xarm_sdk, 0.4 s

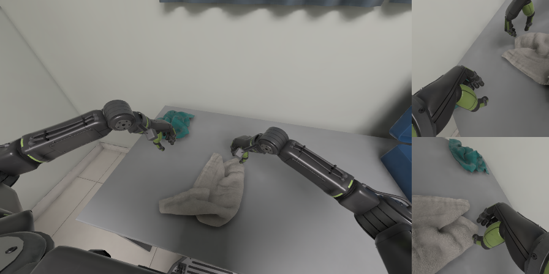R 513 -32 823, 0 1 -100, 79 61 0, 31, tips 15 24 124, 21 70 125, 4 70 125, -12 70 122, -28 72 109. L 453 254 898, -1 0 -100, -90 43 1, 29, tips 15 -26 124, 21 -69 125, 4 -72 125, -13 -71 122, -28 -73 110. Base. Head 13 45. Camera 102 19 1338, 69 15 -71, 22 -98 0
right.set_servo_cartesian([513.1, -31.6, 822.7, 180.0, -0.4, 127.4])
right.set_gripper_position(271)
right.move_thumb(14.9, 24.1, 124.1)
right.move_index(21.3, 69.7, 125.3)
right.move_middle(4.3, 69.8, 125.1)
right.move_ring(-12.1, 69.6, 121.6)
right.move_little(-27.8, 72.4, 109.3)
left.set_servo_cartesian([452.8, 254.2, 897.9, 179.4, -0.5, -115.7])
left.set_gripper_position(259)
left.move_thumb(15.1, -26.1, 124.0)
left.move_index(21.1, -68.8, 125.3)
left.move_middle(3.9, -71.8, 125.1)
left.move_ring(-12.5, -71.2, 121.5)
left.move_little(-27.6, -73.4, 109.6)
base.move(0.0, 0.0, 0.0)
head.move(12.5, 45.1)

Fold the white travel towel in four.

right.set_servo_cartesian([512.5, -30.1, 822.0, 179.9, -0.9, 128.0])
right.set_gripper_position(273)
right.move_thumb(15.0, 24.3, 124.1)
right.move_index(21.3, 69.5, 125.3)
right.move_ring(-12.1, 69.5, 121.6)
right.move_little(-27.6, 73.0, 109.3)
left.set_servo_cartesian([455.3, 254.5, 898.7, 179.5, -0.2, -115.3])
left.set_gripper_position(282)
left.move_thumb(15.1, -23.8, 124.6)
left.move_index(21.1, -69.8, 125.1)
left.move_middle(3.6, -70.8, 124.9)
left.move_ring(-12.6, -71.7, 121.6)
left.move_little(-27.5, -73.2, 109.5)
head.move(12.3, 45.2)
